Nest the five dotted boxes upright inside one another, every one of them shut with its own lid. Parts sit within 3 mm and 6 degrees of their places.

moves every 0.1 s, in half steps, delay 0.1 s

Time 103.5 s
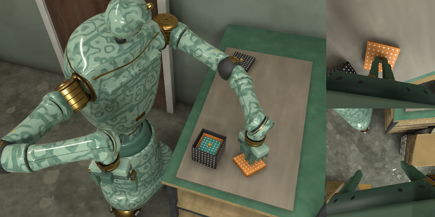C548 R449740383501600500598500479110e377694382 L563777425500600500547500412011e550724496

L500470500
L500444500
L496422502
L491408504
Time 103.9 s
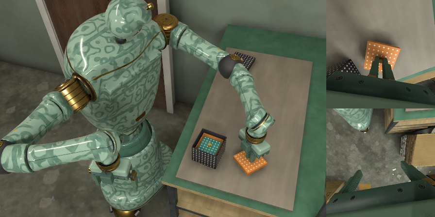C548 R449740382500600500598500479110e377694382 L563769424501600500547500412011e551719496

L481408507501496502500
L458430509501484502500
L436456515500470500500
L425470518500464500500
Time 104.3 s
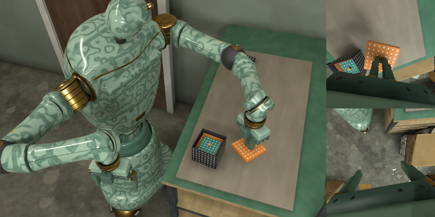C548 R449740383501600500598500479110e377694382 L556752426501600500554499416011e553709498

L419476521501464502500
L417480522502464504500
L418480519502464504500
L422482518501466502500
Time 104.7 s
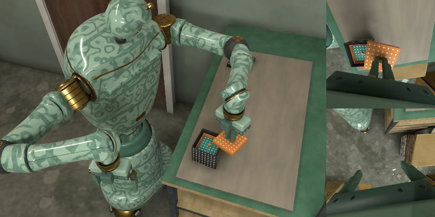C548 R449740383500600500598500479110e377694382 L539747430501600500575500434011e555702500

L431490518501470502500
L449506513499478503500
L466520508499486503500
L484524503
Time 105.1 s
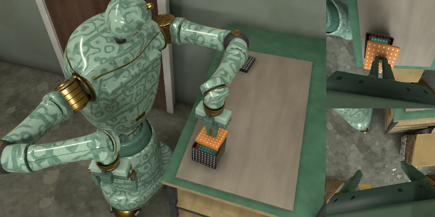C548 R449740383501600500598500479110e377694382 L526747434500600500587500450011e554699500

L494520501500498500500
hold
L498502501
hold
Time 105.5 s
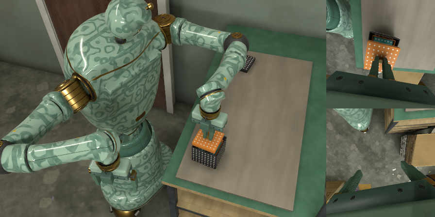C548 R449740383500600500598500479110e377694382 L525750434500600500588500452011e554701500

hold
hold
L504504509
L507510514
L507526514
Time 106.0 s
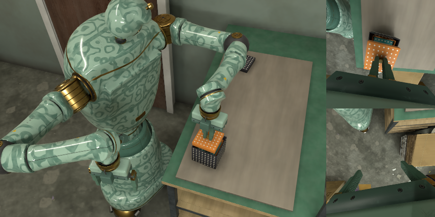C548 R449740382501600500598499479110e377694382 L525751435500600500588500452011e555702501

L506538513
L502538508
L501530502
L500524500
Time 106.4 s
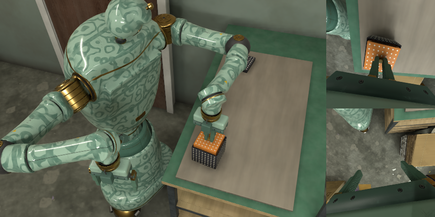C548 R449740383501600500598500479110e377694382 L526759437500600500588500452011e556707503

L500520500
L499516503
L499512503
hold
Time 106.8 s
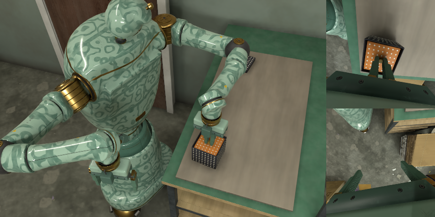C548 R449740382501600500598500479110e377694382 L526763437500600500588500452011e556709503

L500502500
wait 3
L500500500
L500498500500500500510
L500498500500500500509
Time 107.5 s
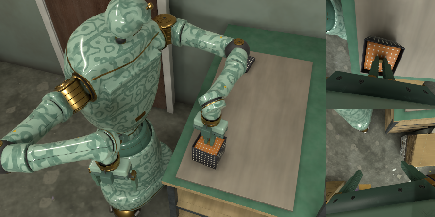C548 R449740383500600500598500479110e377694382 L526763437500600500588500452013e556709503

hold
hold
L498496501
L499488503
